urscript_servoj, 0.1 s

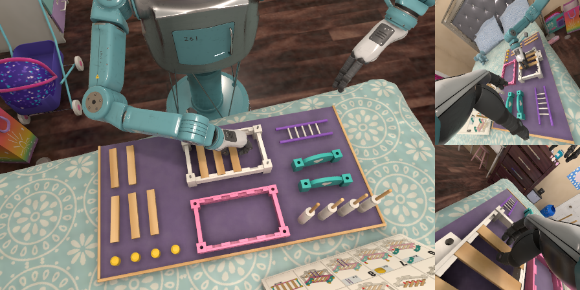R joints 82 19 -67 89 82 -69 -29, 539 25 62, 0 1 -100, 1 100 1, 28, tips 14 25 124, 24 69 125, 6 68 125. L joints 98 77 -48 105 113 -88 -23, 488 341 288, 0 0 -100, -54 84 0, 96, tips 15 12 123, 24 -105 124, 6 -106 125. Torso joints 121. Base. Camera 916 -65 876, -45 5 -89, 18 98 -3
servoj([1.4371, 0.3276, -1.1747, 1.5482, 1.4266, -1.1980, -0.5019]) # right
rq_move(180) # right
set_thumb([0.014, 0.025, 0.124]) # right
set_index([0.024, 0.069, 0.125]) # right
set_middle([0.006, 0.068, 0.125]) # right
servoj([1.7136, 1.3364, -0.8322, 1.8405, 1.9700, -1.5351, -0.4081]) # left
rq_move(0) # left
set_thumb([0.015, 0.012, 0.123]) # left
set_index([0.024, -0.105, 0.124]) # left
set_middle([0.006, -0.106, 0.125]) # left
set_torso([0.121])
set_base([0.000, 0.000, 0.0000])

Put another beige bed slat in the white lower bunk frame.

servoj([1.4382, 0.3293, -1.1735, 1.5510, 1.4278, -1.1996, -0.5004]) # right
rq_move(171) # right
set_thumb([0.014, 0.023, 0.124]) # right
set_middle([0.006, 0.070, 0.126]) # right
set_index([0.023, -0.106, 0.124]) # left
